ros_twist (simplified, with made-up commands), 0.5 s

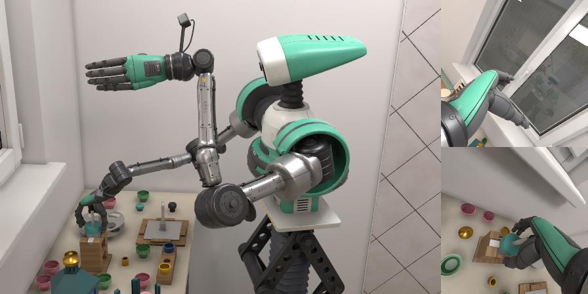R 571 -212 159, -2 -1 -100, 85 -52 -1, 64, tips 15 7 124, 24 86 125, 6 87 125, -10 41 61, -22 40 55. L 499 121 765, 71 -66 -23, -70 -71 -11, 96, tips 15 12 123, 21 -106 124, 4 -106 125, -13 -107 122, -28 -104 102. Base. Camera 511 1447 1108, -19 -90 -38, -98 20 3

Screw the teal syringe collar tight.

right_twist: {linear: {x: 0.000, y: -0.001, z: -0.002}, angular: {x: 0.02, y: -0.01, z: 1.88}}
right_gripper: {position: 0.065}
right_thumb: {thumb_x: 0.000, thumb_y: 0.000, thumb_z: 0.000}
right_index: {index_x: 0.000, index_y: 0.000, index_z: 0.000}
right_middle: {middle_x: 0.000, middle_y: 0.000, middle_z: 0.000}
right_ring: {ring_x: 0.000, ring_y: -0.001, ring_z: 0.002}
right_little: {little_x: 0.000, little_y: 0.000, little_z: 0.006}
left_twist: {linear: {x: 0.000, y: 0.000, z: 0.000}, angular: {x: 0.00, y: 0.00, z: 0.00}}
left_gripper: {position: 0.096}
left_thumb: {thumb_x: 0.000, thumb_y: 0.000, thumb_z: 0.000}
left_index: {index_x: 0.000, index_y: 0.000, index_z: 0.000}
left_middle: {middle_x: 0.000, middle_y: 0.000, middle_z: 0.000}
left_ring: {ring_x: 0.000, ring_y: 0.000, ring_z: 0.000}
left_little: {little_x: 0.000, little_y: 0.000, little_z: 0.000}
cmd_vel: {linear: {x: 0.000, y: 0.000}, angular: {z: 0.000}}
